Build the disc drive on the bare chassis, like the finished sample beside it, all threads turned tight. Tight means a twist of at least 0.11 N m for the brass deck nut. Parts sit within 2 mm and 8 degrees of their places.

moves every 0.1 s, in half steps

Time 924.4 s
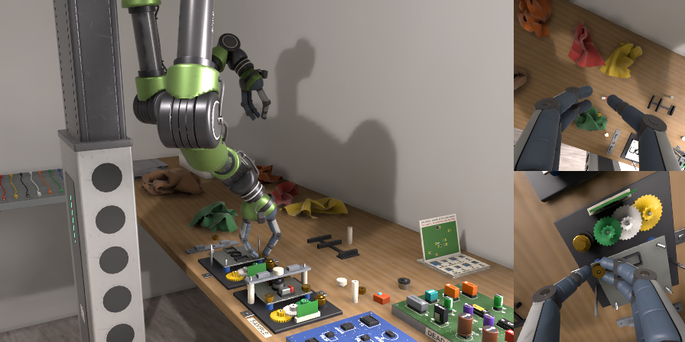C513 R497625555499600500400499492010t500482645i512509646m488510647e468531477 L499550669522596517570497429020t500520646i512482647m488482647e426537614

R503498501497636499500i500491496
R502498499497636499500t500508497m500488495
R501498497498636501500
R501498497498612501500t500504499i500495498m500494498
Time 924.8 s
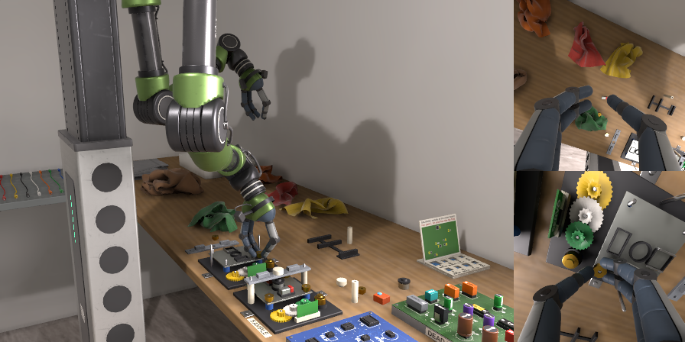C513 R497625555500600501423499564008t500484644i512510646m488510647e469535488 L499550670522596517570497429020t500520646i512482647m488482647e426537614

Rt500501500i500499500m500500501
R502498499498506501500t500499500i500501500m500502500
R502498499498444501500t500497500i500502500m500503500
R500500500500400500500i500501499
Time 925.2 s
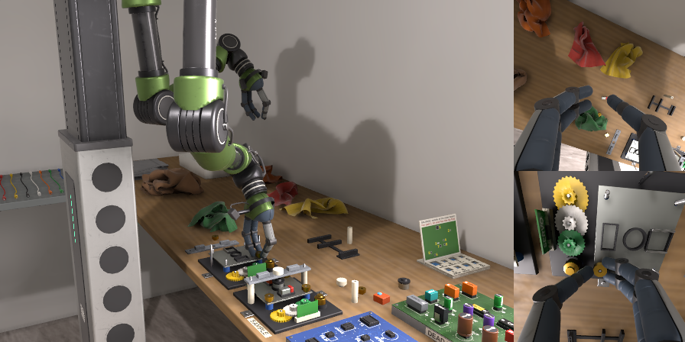C513 R498625555500600500435500576012t500483644i512513647m488513647e469535491 L499550670522596517570497429020t500520646i512482647m488482647e426537614

R500500500500376500500
R497500499499368498500t500502500
R497498499499364498500t500503500m500501500
R497498499501364497500
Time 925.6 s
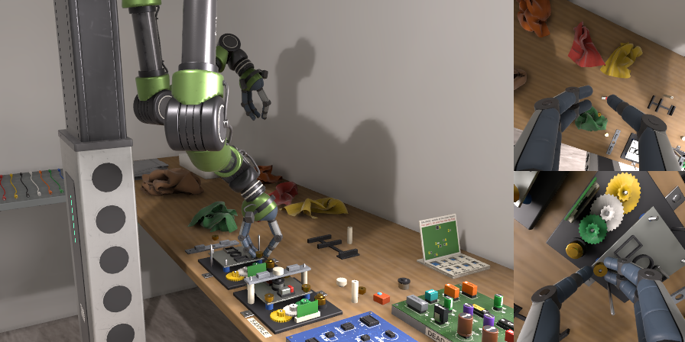C513 R498625555499600499401500514014t500483644i512515646m488513647e469532481 L499550669522596517570497429020t500520646i512482647m488482647e426537614

R498498501502364499500
R498498501502376499500i500498499
R498498501502394499500t500501499
R498498501504412499500t500502499i500498499
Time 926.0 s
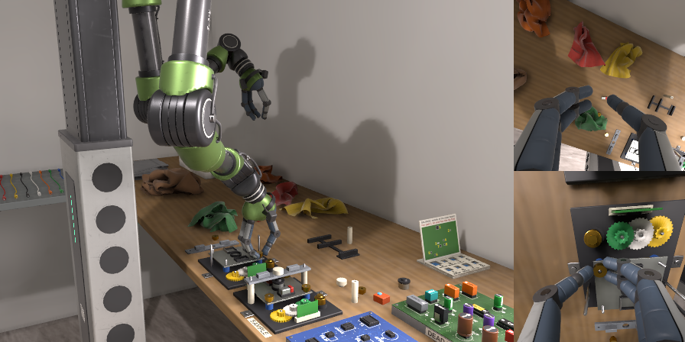C513 R497625555499600498416498446013t500483644i512514646m488514647e464529473 L499550669522596517570497429020t500520646i512482647m488482647e426537614

R498498501504424499500t500498501i500501500m500497500
R501498502503448497500m500494500
R501498502503474497500t500497501i500502501
R499498498502508499500m500494500
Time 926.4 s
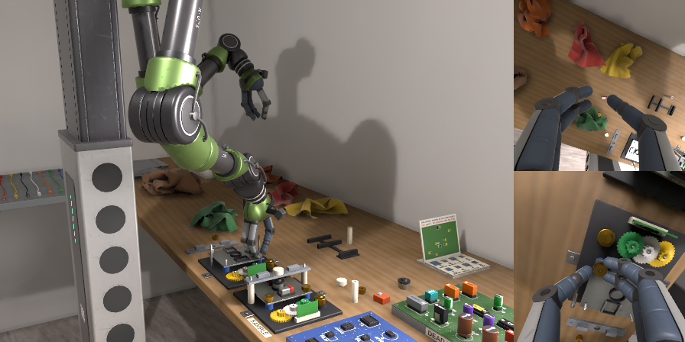C513 R497625556500600500439500421014t500481645i512515646m488511648e457528472 L499550669522596517570497429020t500520646i512482647m488482647e426537614

R499500498500538500500t500503499i500498500m500496498
R501500497500558500500t500509497i500494498m500493496
R503500501500572500500t500513495i500491496m500491494
R502498499500592500500t500507498i500495498m500494497
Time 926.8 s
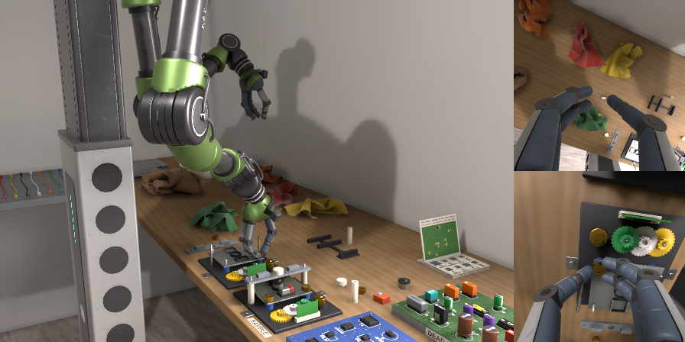C513 R497625555499600500420499440009t500484644i512512645m488509646e462528472 L499550669522596517570497429020t500520646i512482647m488482647e426537614

R502498499499612498500t500507498m500493497
R504498499499626498500
R501498497499634498500
R501498497499636498500i500496499
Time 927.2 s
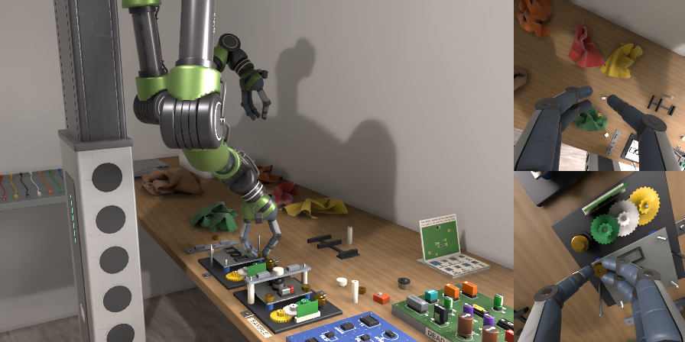C513 R498625555499600500400499502009t500485644i512512645m488509646e469532479 L499550670522596517570497429020t500520646i512482647m488482647e426537614

R500498496497636499500t500508497i500494498m500491496
R500498496497636499500t500509497i500493498m500490496
R500498496498628501500t500508497i500494498m500491497
R499498496498592501500t500506498i500495498m500492497
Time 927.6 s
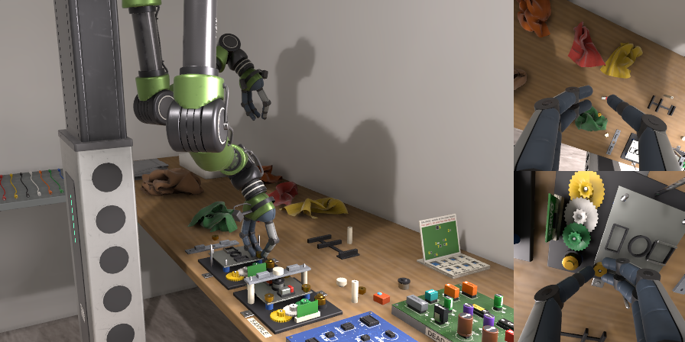C513 R498625555500600501430499571008t500485644i512512646m488509646e469535490 L499550670522596517570497429020t500520646i512482647m488482647e426537614

R499498496
Rt500507497i500494498m500491496
Rt500505498i500495498m500492497
hold
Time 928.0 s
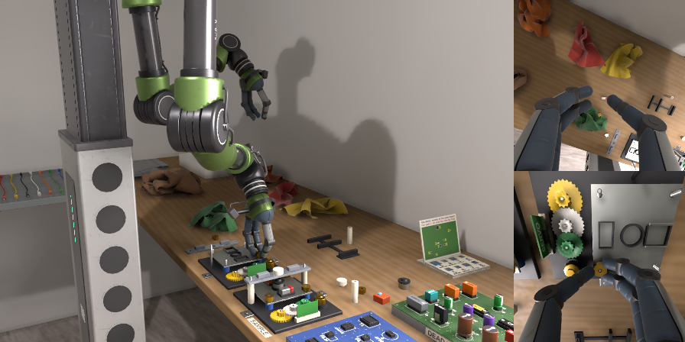C513 R498625555500600500447500585009t500485644i512513646m488509647e469536493 L499550670522596517570497429020t500520646i512482647m488482647e426537614

Rt500506498
Rt500503499i500497499m500496498
R499498496500496500500t500501500i500499500m500499500
R499498496500472500500t500499500i500502500m500501500
R499498496500432500500t500497500i500503500m500503500
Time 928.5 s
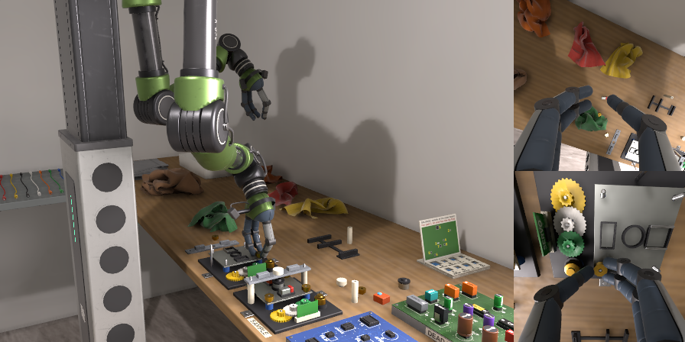C513 R498625555500600500440500580012t500484645i512514646m488511647e469536492 L499550670522596517570497429020t500520646i512482647m488482647e426537614

R497500499500396500500
R498500501501374497500
R498500501501366497500t500501500
R498498501501364497500t500502500
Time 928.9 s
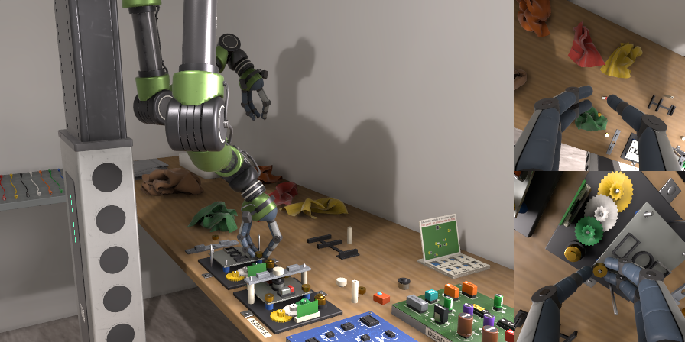C513 R498625555499600500403499524015t500482645i512516646m488513647e470533483 L499550669522596517570497429020t500520646i512482647m488482647e426537614

R498498501501364497500
R498498501502364499500
R498498501502374499500
R498496501504394499500
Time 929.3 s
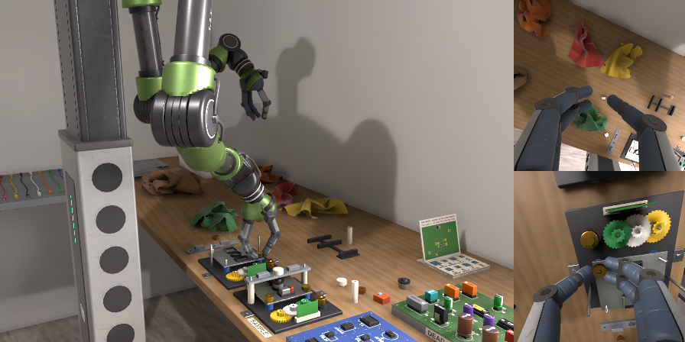C513 R497625555498600498412498452014t500483645i512516646m488513647e466530474 L499550669522596517570497429020t500520646i512482647m488482647e426537614

R498496501503412497500
R498496501503424497500t500499501i500501501m500499500
R501498502503444497500i500497501m500495500
R501498502504472499500t500499500i500496500
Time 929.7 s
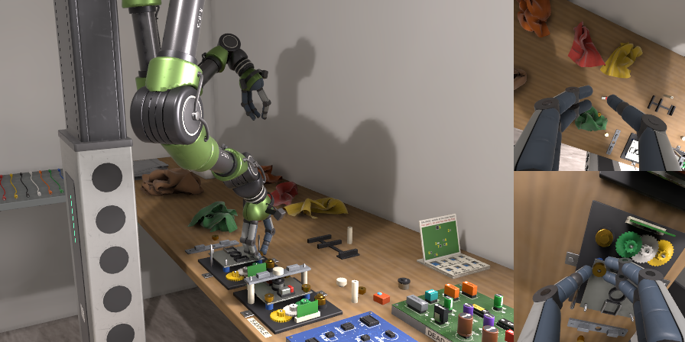C513 R497625555500600499438499422015t500481646i512515647m488511647e458528472 L499550669522596517570497429020t500520646i512482647m488482647e426537614

R500498500502504499500i500495500m500499500
R500500500500536500500i500495500
R502500499500556500500t500504499i500498499m500496498
R502500499502570499500t500508498i500496498m500493498
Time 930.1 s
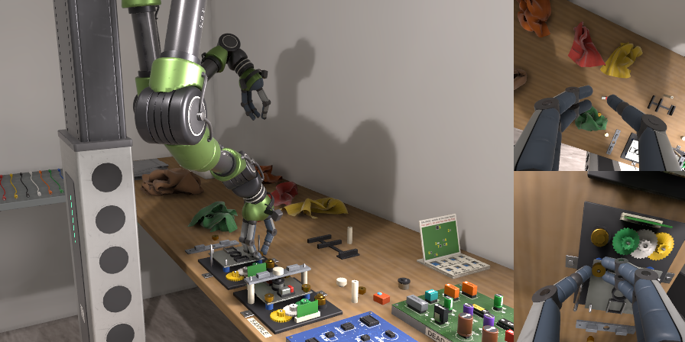C513 R497625555499600499424499435012t500482645i512512647m488510647e460528472 L499550669522596517570497429020t500520646i512482647m488482647e426537614

R502498499502590499500t500507498i500497498m500494498
R502498499499610498500t500506498i500497499m500494498
R502498499499626498500t500507497i500496498m500493497
R502498499499632498500t500507497m500492497
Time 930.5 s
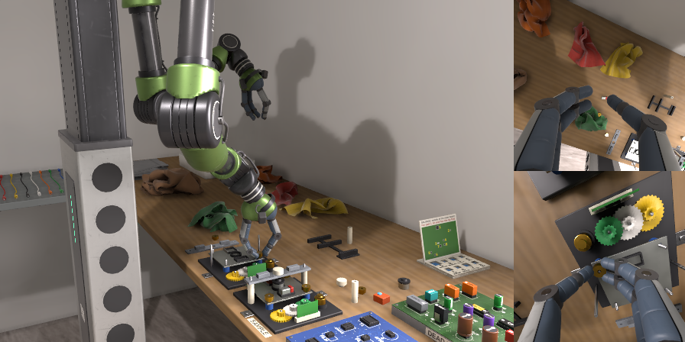C513 R497625555499600500400499491009t500484645i512511646m488510647e468531476 L499550669522596517570497429020t500520646i512482647m488482647e426537614

R501498497499636498500t500508497i500495498m500491496
R501498497499636498500t500508497i500494498m500490496
R500498496498636501500t500509497i500493497m500489495
R500498496498630501500t500508497m500490496
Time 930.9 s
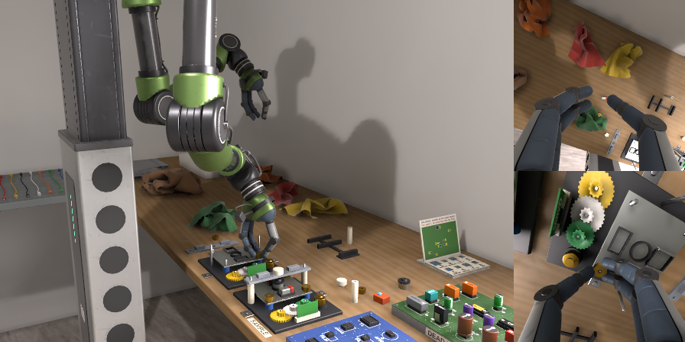C513 R498625555500600501422499563008t500485644i512511646m488510647e469534486 L499550670522596517570497429020t500520646i512482647m488482647e426537614

R500498496498594501500t500503499i500498499m500496499
R500498496498546501500t500499500i500501500m500501500
R499498498498480501500t500497500i500502500m500502500
R499500498498424501500t500496500i500502500m500503500
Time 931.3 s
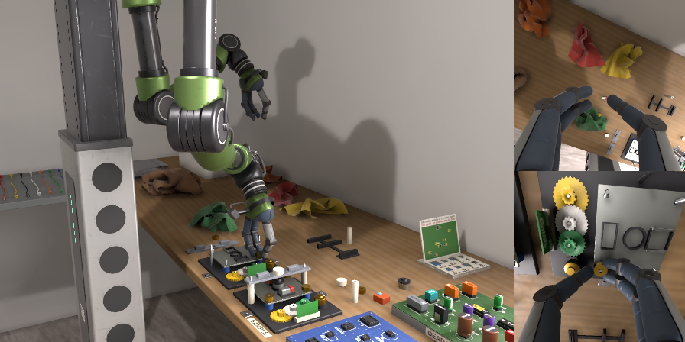C513 R498625555500600500436500577013t500483644i512514646m488512647e469535491 L499550670522596517570497429020t500520646i512482647m488482647e426537614

R500500500500388500500
R498500501500372500500t500500501
R497498499500366500500t500502500m500501499
R497498499500362500500t500503500i500499499
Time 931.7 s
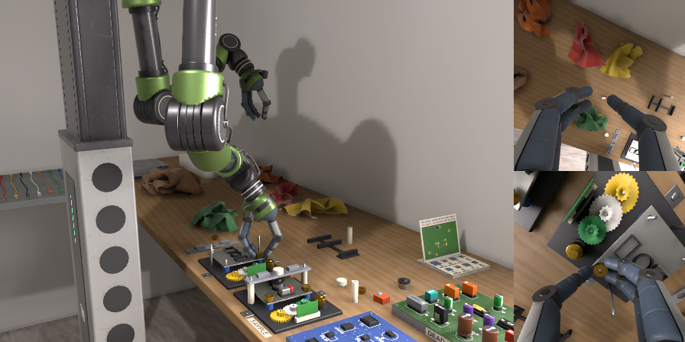C513 R498625555499600499401499517015t500482645i512515646m488514647e469533483 L499550669522596517570497429020t500520646i512482647m488482647e426537614

R496498500502362499500
R496498500502364499500
R497498499504382499500m500499500
R498498501504402499500
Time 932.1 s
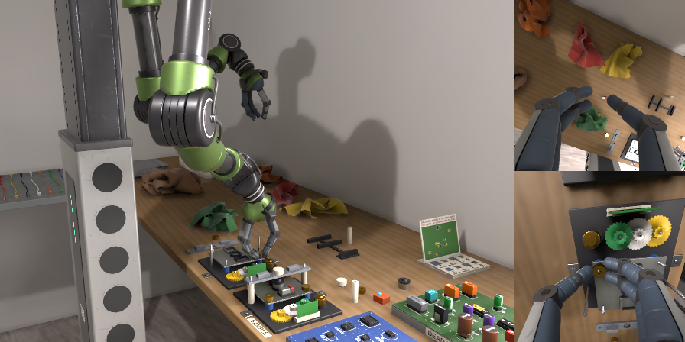C513 R497625555499600498415498447014t500483645i512515646m488514646e465529473 L499550669522596517570497429020t500520646i512482647m488482647e426537614

R498498501504420499500
R499498503504432499500t500499500i500498501m500497500
R501496502504456499500m500495500
R501498502504482499500t500499500i500497501
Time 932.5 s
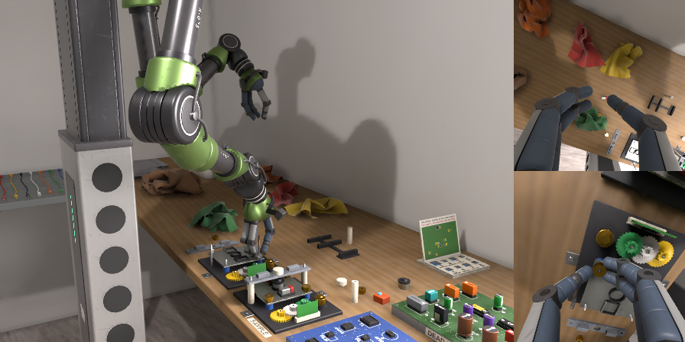C513 R497625555499600499438499421014t500482645i512514647m488512647e458528472 L499550669522596517570497429020t500520646i512482647m488482647e426537614

R500498500502516499500i500496500m500501500
R499500498500544500500t500501500i500498499m500497499
R500500500500564500500t500506498i500495498m500494498
R502500499499578498500i500497498m500495498
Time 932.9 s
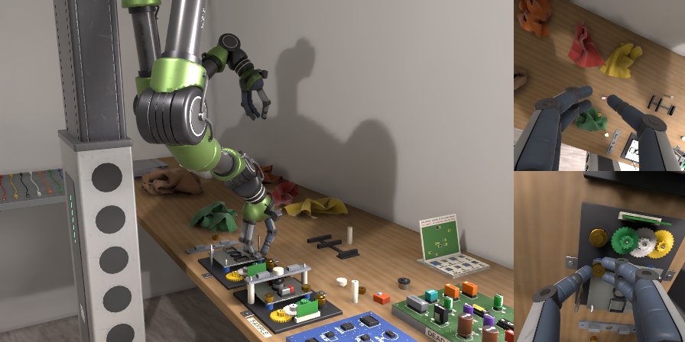C513 R497625555499600499422498438010t500482645i512511646m488510646e461528472 L499550669522596517570497429020t500520646i512482647m488482647e426537614

R503498501501598497500m500496498
R503498501501618497500t500506498i500497499m500496498
R502498499501630497500t500507498m500494498
R502498499499634498500i500496499m500493497
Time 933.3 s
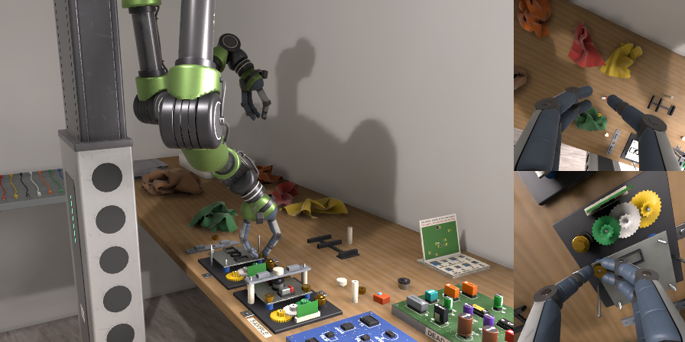C513 R498625555499600500400499498009t500484644i512511646m488511646e468531477 L499550669522596517570497429020t500520646i512482647m488482647e426537614

R501498497499636498500t500507498i500495498m500492497
R501498497498636501500t500507497i500493497m500490496
R500498496498636501500t500508497i500492497m500489496
R499498496498618501500t500505498i500495498m500493497
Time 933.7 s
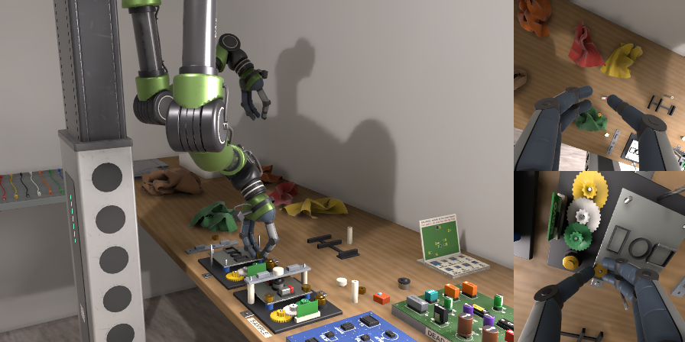C513 R498625555500600501427499568008t500485644i512511646m488511646e469534487 L499550670522596517570497429020t500520646i512482647m488482647e426537614

R499498496498576501500t500501500i500499500m500499500
R499498498498520501500t500498500i500501500m500501500
R499498498498456501500t500497500i500503500m500502500
R500500500500408500500t500497500m500502500
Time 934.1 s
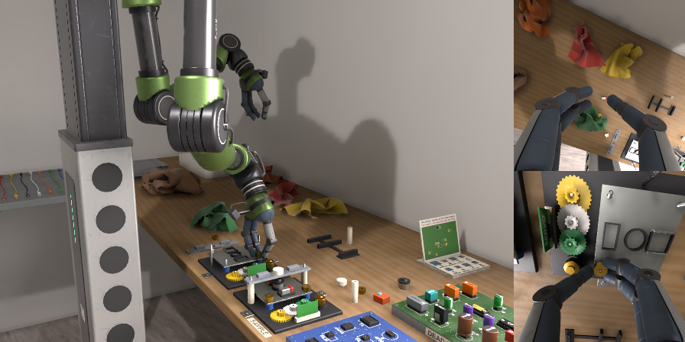C513 R498625555500600500432500573013t500483644i512514646m488513647e469535491 L499550670522596517570497429020t500520646i512482647m488482647e426537614

R500500500500380500500
R498500501500368500500t500501500
R497498499500364500500t500502500
R497498499502364499500m500501499
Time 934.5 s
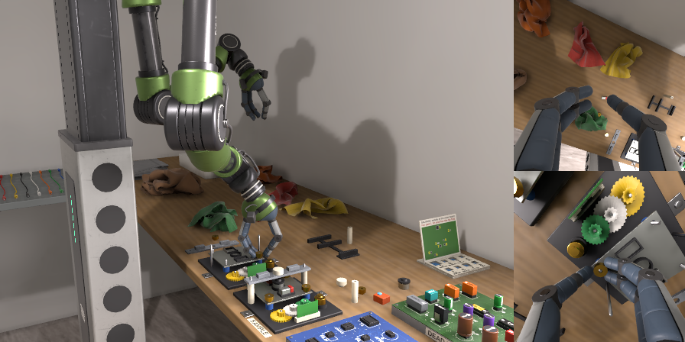C513 R498625555499600499400499509014t500483644i512515646m488514647e469533481 L499550669522596517570497429020t500520646i512482647m488482647e426537614

R497498499502364499500
R496498500502372499500
R496498501504390499500
R496498501504410499500
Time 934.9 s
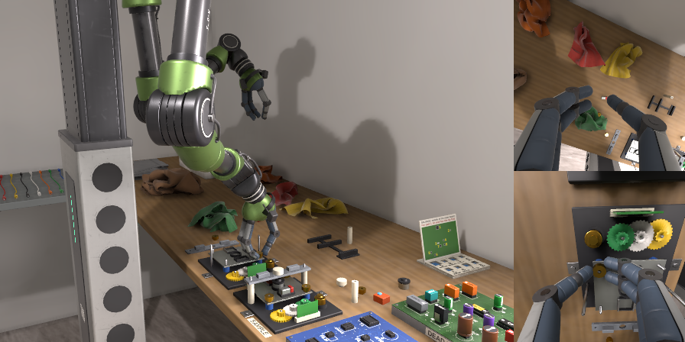C513 R497625555499600498418498443015t500483645i512515646m488515646e464529473 L499550669522596517570497429020t500520646i512482647m488482647e426537614

R498498501504424499500
R501498502504440499500t500498501i500496501m500496501
R501498502503466497500
R500498500502498499500i500495500m500496500
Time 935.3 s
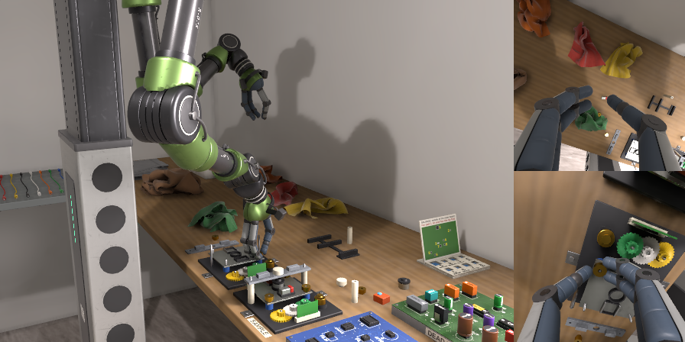C513 R497625555500600499439499421014t500481645i512513647m488513647e457528472 L499550669522596517570497429020t500520646i512482647m488482647e426537614

R499498498500530500500t500501500i500498499m500499499
R500500500500552500500t500505498i500495498m500496498
R502500499500566500500t500510496i500492496m500493497
R503500501502586499500t500509497i500494497m500494498
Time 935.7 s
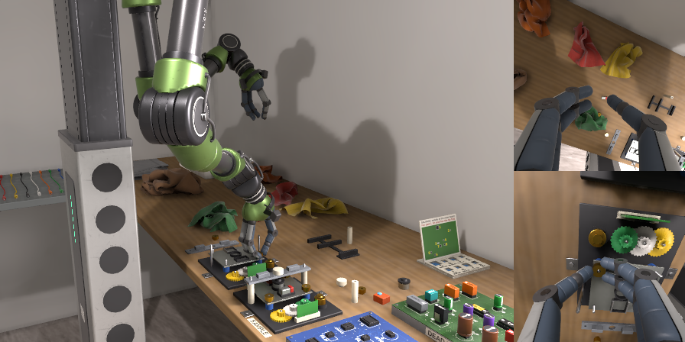C513 R497625555499600499419499441009t500483644i512510646m488510646e462528472 L499550669522596517570497429020t500520646i512482647m488482647e426537614

R502498499501608497500
R502498499501624497500
R502498499499632498500
R501498497499634498500i500494498m500494498
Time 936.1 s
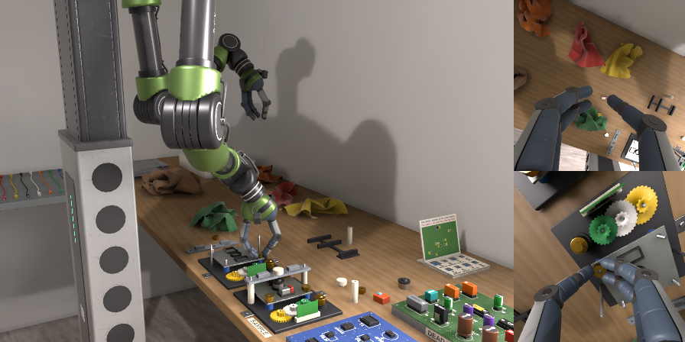C513 R498625555499600501400499506009t500485644i512511646m488511646e469531478 L499550669522596517570497429020t500520646i512482647m488482647e426537614

R501498497497636499500t500507498i500493498m500492497
R500498496498636501500t500508497i500491497m500491496
R499498496498634501500t500509497m500490496
R500498496498604501500i500490496
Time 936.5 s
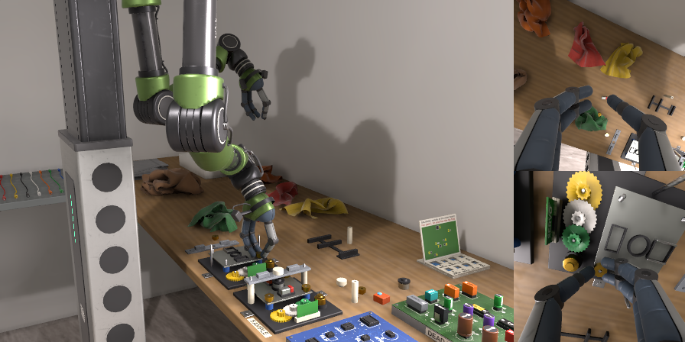C513 R498625555500600501432500573008t500485644i512511646m488510646e469535488 L499550670522596517570497429020t500520646i512482647m488482647e426537614

R500498496498564501500
R499498498498528501500
hold
hold
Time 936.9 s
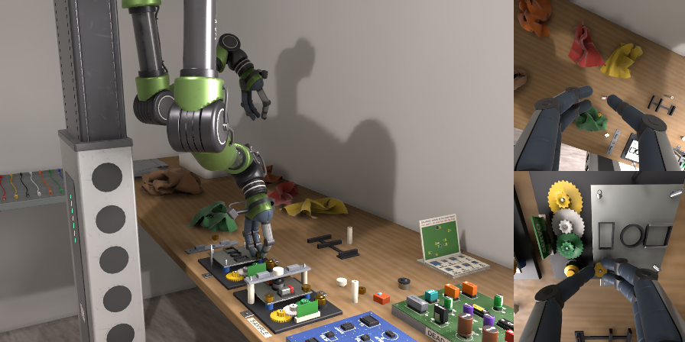C513 R498625555501600500447500585008t500485645i512511646m488510646e469536493 L499550670522596517570497429020t500520646i512482647m488482647e426537614

hold
R501500497501496502500t500505498i500493498m500493498
R501500497501488502500t500501499i500498499m500498499
R501500497500452500500t500499500i500501500m500501500
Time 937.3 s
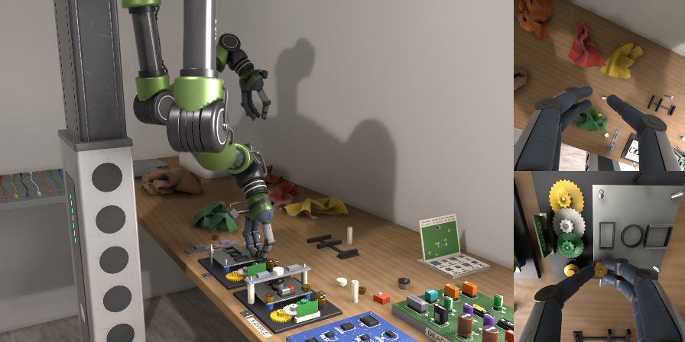C513 R498625555500600500444500583010t500485644i512512647m488511646e469536493 L499550670522596517570497429020t500520646i512482647m488482647e426537614

R499500498500412500500t500498500i500502500m500502500
R499500498500382500500t500497500i500502500m500503500
R500500500500370500500i500501499
R497500499502364499500t500498500m500502500
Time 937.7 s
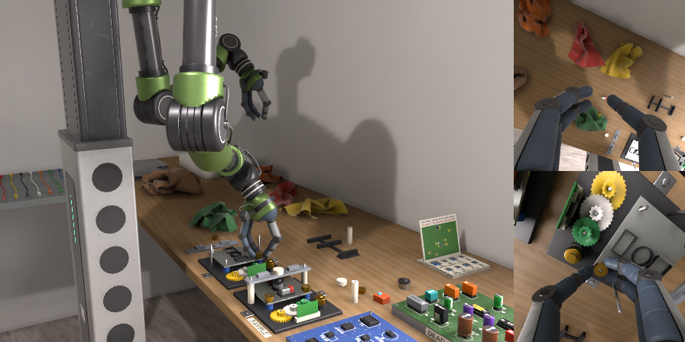C513 R498625555499600499406500534016t500482645i512516647m488514646e470534485 L499550670522596517570497429020t500520646i512482647m488482647e426537614

R497498499502364499500t500501500i500500499
R496498500502362499500
R496498500502366499500
R498498501502384499500
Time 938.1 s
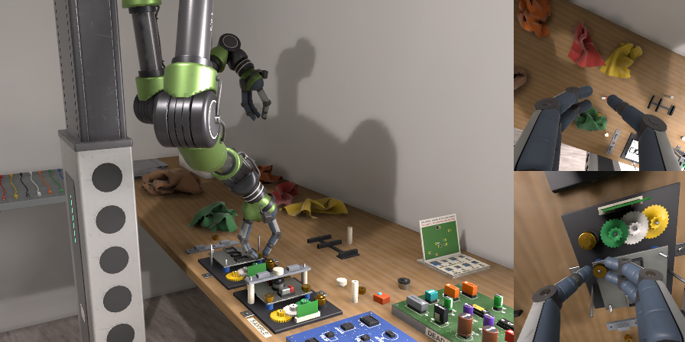C513 R497625555499600498409498459015t500482645i512515646m488515646e467530475 L499550669522596517570497429020t500520646i512482647m488482647e426537614

R498498501504404499500
R499496503504420499500t500501500
R500496500505434496500t500498501i500496501m500495500
R501496502503458497500
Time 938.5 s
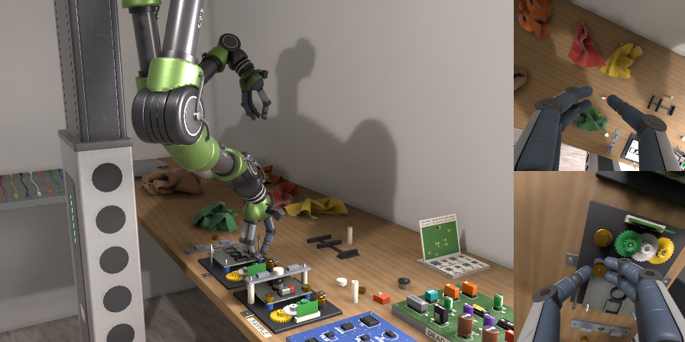C513 R497625555499600499436499423015t500481645i512514647m488513647e459528472 L499550669522596517570497429020t500520646i512482647m488482647e426537614

R502498499503486497500i500496500
R500500500502520499500i500494500m500501500
R500500500501548502500t500504499i500496499m500497499
R500500500501564502500t500509497i500493497m500493497
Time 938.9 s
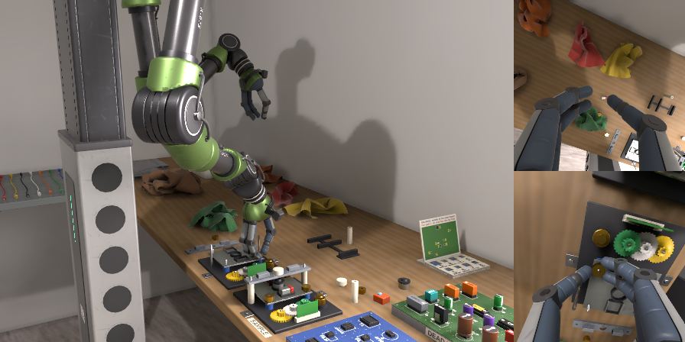C513 R497625555499600500427499431012t500482645i512511647m488511647e459528472 L499550669522596517570497429020t500520646i512482647m488482647e426537614

R503500501500580500500t500512495i500492495m500490496
R503500501499600498500t500512495i500491495
R503498501499618498500t500507498i500496498m500495498
R502498499499630498500i500495498m500494498
